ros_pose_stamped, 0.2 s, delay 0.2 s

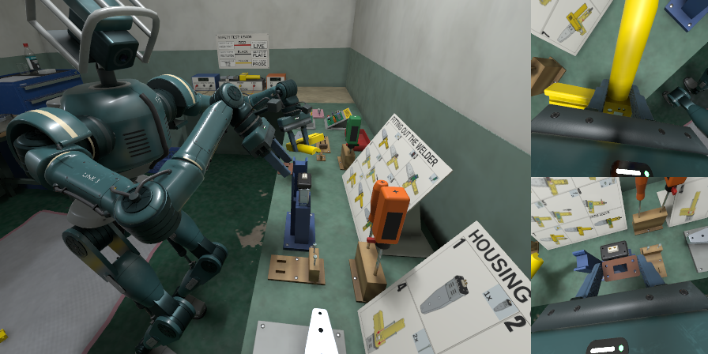R 513 -1 244, 64 11 -76, 17 -99 0, 61. L 492 329 152, 31 -11 -94, -76 -62 -18, 37. Base. Camera 651 -580 552, -27 82 -50, 95 30 -3
right_pose: {position: {x: 0.5128, y: -0.0010, z: 0.2435}, orientation: {x: -0.934, y: -0.080, z: -0.346, w: 0.029}}
right_gripper: {position: 0.0611}
left_pose: {position: {x: 0.4920, y: 0.3286, z: 0.1525}, orientation: {x: -0.886, y: 0.433, z: -0.165, w: 0.019}}
left_gripper: {position: 0.0375}
base: {forward: 0.0000, left: 0.0000, turn_left: 0.000}

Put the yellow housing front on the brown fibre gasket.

right_pose: {position: {x: 0.5138, y: 0.0126, z: 0.2415}, orientation: {x: -0.934, y: -0.080, z: -0.348, w: 0.031}}
right_gripper: {position: 0.0552}
left_pose: {position: {x: 0.5072, y: 0.2912, z: 0.2153}, orientation: {x: -0.890, y: 0.345, z: -0.297, w: 0.029}}
left_gripper: {position: 0.0256}
base: {forward: -0.0001, left: 0.0001, turn_left: 0.000}
